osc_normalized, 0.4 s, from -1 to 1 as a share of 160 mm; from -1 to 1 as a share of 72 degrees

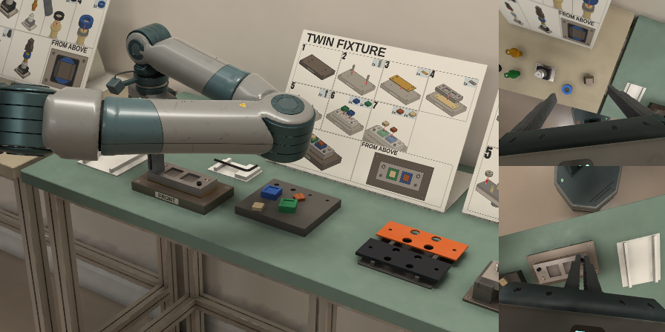R 377 -361 54, 0 0 -100, 73 69 0, 8. L 672 37 284, 0 0 -100, 0 -100 0, 128. Camera -1098 -820 817, 88 16 -45, 17 -98 -1

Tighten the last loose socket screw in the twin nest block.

[-0.001, -0.002, -0.001, -0.007, -0.004, -0.679, 1.00, 0.000, 0.000, 0.000, 0.000, 0.000, 0.000, -1.00]
